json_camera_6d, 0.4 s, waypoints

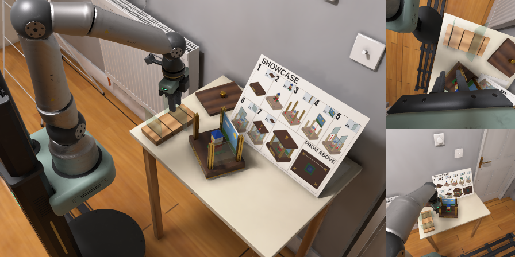R -58 -77 1234, 0 69 72, 45 -65 62, 26. Camera 1850, 1 -69 -72
{"arm": {"position": [-0.058, -0.077, 1.234], "rotation": [-0.894, -0.324, 0.309, 0.448, -0.646, 0.618], "gripper": 0.026}}

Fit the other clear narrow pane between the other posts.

{"arm": {"position": [-0.141, -0.074, 1.313], "rotation": [-0.665, -0.543, 0.514, 0.747, -0.479, 0.461], "gripper": 0.026}}
